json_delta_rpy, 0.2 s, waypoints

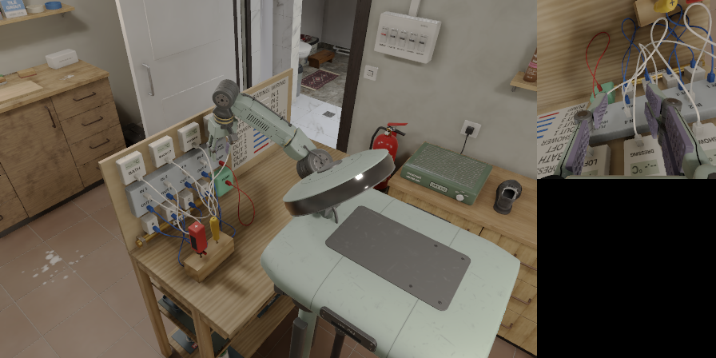R 685 -161 1178, 23 -3 -97, 29 96 4, 50. Base. Camera -141 588 1919, 50 -61 -62, -77 -63 1

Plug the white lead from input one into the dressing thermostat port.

{"arm": {"position": {"x": -57.9, "y": 6.2, "z": -13.0}, "rotation": {"roll": -0.5, "pitch": -0.1, "yaw": -2.0}, "grip": 0.75}}
